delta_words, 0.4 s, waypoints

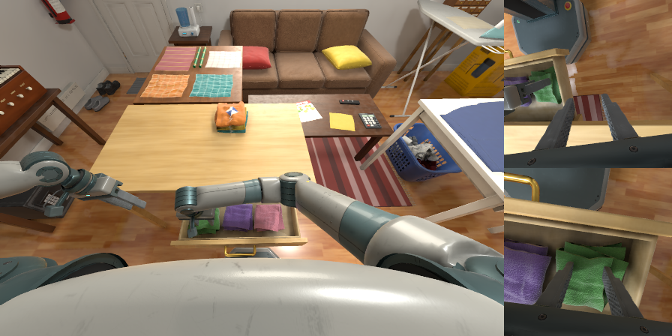R -206 749 195, -3 100 0, -100 -3 -2, 54. L -425 591 215, 26 97 0, -97 26 1, 50. Base. Head 0 57. Camera 1444, 0 84 54, 100 0 0

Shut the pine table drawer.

R right 4 up 45 near 1 ccw 4 L right 0 B500500500 E500499
